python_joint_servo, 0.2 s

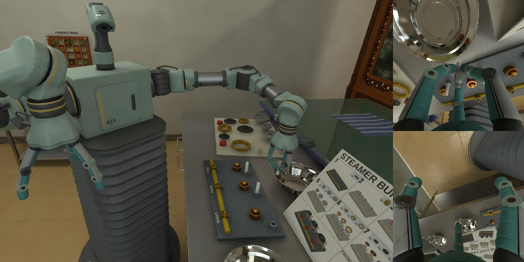R joints 108 56 -75 122 -118 140 108, 367 -264 317, 0 0 -100, 0 100 0, 142, tips 0 -82 147, 71 41 147, -71 41 147. L joints 97 54 -105 80 -114 98 -36, 545 402 121, 0 0 -100, 85 -53 0, 7, tips 0 12 146, 10 -5 146, -10 -5 146. Torso joints 351. Base. Camera 853 -349 641, -64 62 -45, 69 72 2
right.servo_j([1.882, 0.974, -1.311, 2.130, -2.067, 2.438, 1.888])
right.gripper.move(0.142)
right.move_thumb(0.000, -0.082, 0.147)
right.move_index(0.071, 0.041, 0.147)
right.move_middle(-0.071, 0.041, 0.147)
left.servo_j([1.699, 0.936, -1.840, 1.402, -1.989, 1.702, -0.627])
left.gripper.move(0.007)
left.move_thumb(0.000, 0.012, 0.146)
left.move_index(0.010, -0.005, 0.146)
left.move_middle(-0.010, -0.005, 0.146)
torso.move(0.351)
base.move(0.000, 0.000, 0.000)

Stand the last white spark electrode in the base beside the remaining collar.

right.servo_j([1.882, 0.975, -1.310, 2.131, -2.066, 2.438, 1.888])
left.servo_j([1.667, 0.730, -1.804, 1.297, -1.978, 1.707, -0.526])
left.gripper.move(0.000)
left.move_thumb(0.000, 0.005, 0.142)
left.move_index(-0.001, 0.000, 0.141)
left.move_middle(0.000, 0.000, 0.141)
